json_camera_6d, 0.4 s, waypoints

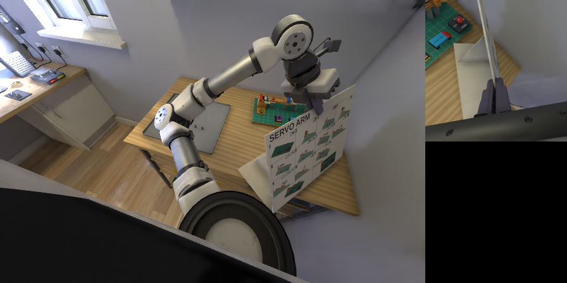R 302 -92 411, 65 53 55, 47 30 -83, 3. Base. Head 18 54. Camera 573, 0 -59 -81
{"arm": {"position": [0.302, -0.092, 0.411], "rotation": [0.603, -0.796, 0.055, 0.468, 0.297, -0.832], "gripper": 0.003}, "base": [0.000, 0.000, 0.000], "head": [0.319, 0.943]}

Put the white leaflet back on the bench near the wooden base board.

{"arm": {"position": [0.298, -0.135, 0.443], "rotation": [0.798, -0.593, -0.104, 0.173, 0.391, -0.904], "gripper": 0.000}, "base": [0.000, 0.000, 0.000], "head": [0.318, 0.943]}
